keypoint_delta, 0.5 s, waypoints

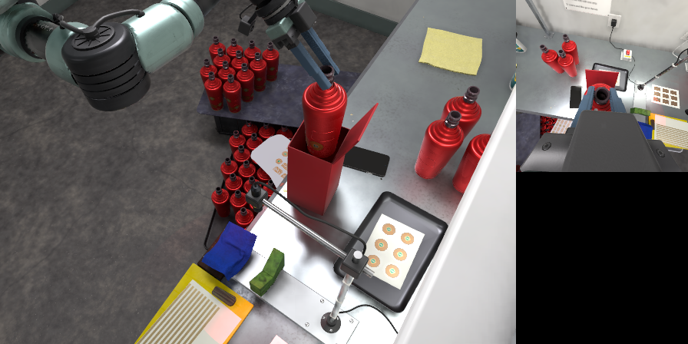R 100 548 557, 58 75 -32, -48 0 -88, 28. Camera 973, -4 84 54, 100 5 0

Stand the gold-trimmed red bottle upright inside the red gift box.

R501630500493502492502501509
